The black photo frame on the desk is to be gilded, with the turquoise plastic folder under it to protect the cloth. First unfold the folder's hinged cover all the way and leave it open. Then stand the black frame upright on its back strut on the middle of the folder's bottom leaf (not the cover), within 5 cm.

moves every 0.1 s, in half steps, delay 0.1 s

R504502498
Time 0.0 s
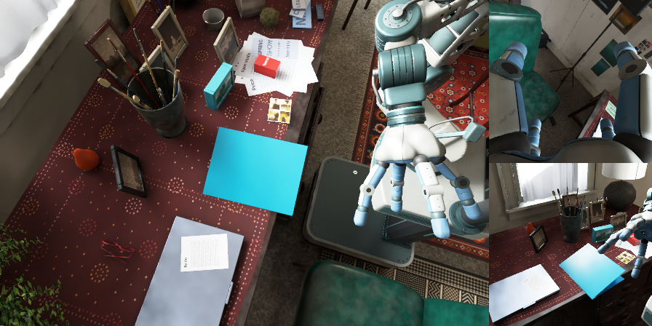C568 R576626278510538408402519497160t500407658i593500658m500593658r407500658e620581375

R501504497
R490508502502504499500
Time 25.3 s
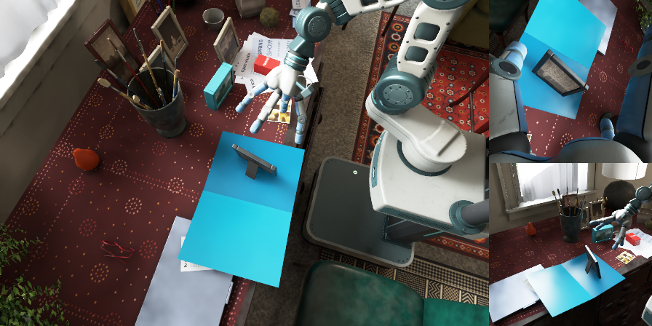C568 R517671351465575444415500552160t500407657i624500639m500593658r376500638e594581372

hold
hold
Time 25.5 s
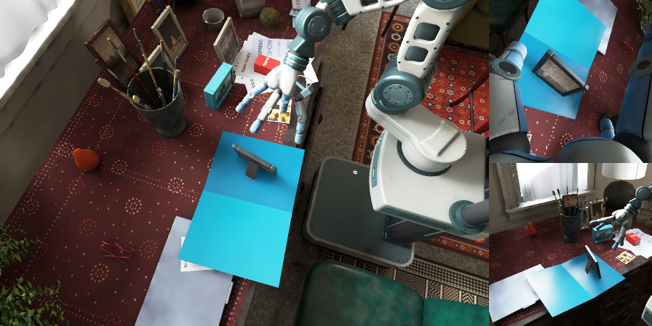C568 R517671351465575444415500552160t500407657i624500639m500593658r376500638e594581372

hold
hold
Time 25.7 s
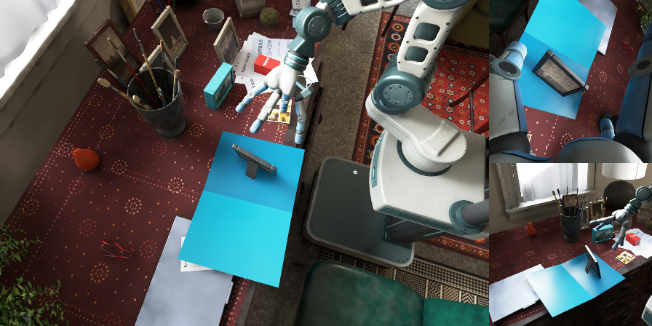C568 R517671351465575444415500552160t500407657i624500639m500593658r376500638e594581372

hold
R504500498
done
